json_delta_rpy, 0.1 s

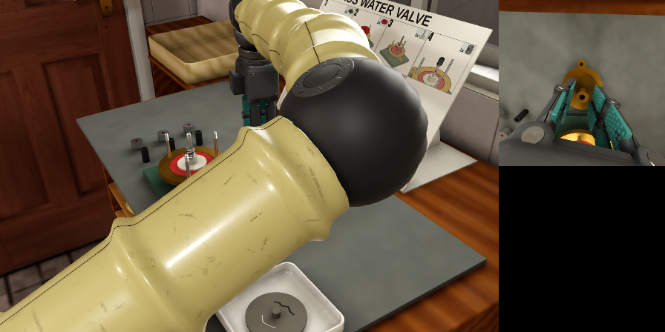R 820 -55 955, 0 0 -100, -57 -82 0, 31. Camera 197 -589 1405, 63 57 -53, 65 -76 -5

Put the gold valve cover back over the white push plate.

{"arm": {"position": {"x": 0.0, "y": -0.4, "z": -1.9}, "grip": 0.00}}
